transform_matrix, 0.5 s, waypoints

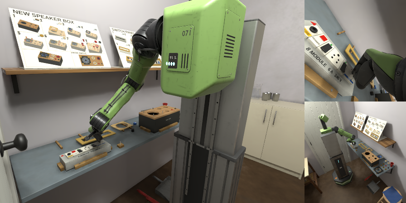R 115 -512 833, -40 -17 -90, 8 -99 15, 0, tips 21 44 80, 17 47 124, 6 44 74, -10 40 66. Base. Camera 466 256 1271, -68 -69 -25, -72 70 3
matrix: 0.915 0.082 -0.396 0.115 0.014 -0.985 -0.171 -0.512 -0.404 0.151 -0.902 0.833; gripper: 0.000; thumb: 0.021 0.044 0.080; index: 0.017 0.047 0.124; middle: 0.006 0.044 0.074; ring: -0.010 0.040 0.066
base: 0.000 0.000 0.000

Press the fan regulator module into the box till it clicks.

matrix: 0.916 0.086 -0.393 0.114 0.019 -0.985 -0.172 -0.518 -0.402 0.151 -0.903 0.875; index: 0.017 0.049 0.125; middle: 0.006 0.043 0.075
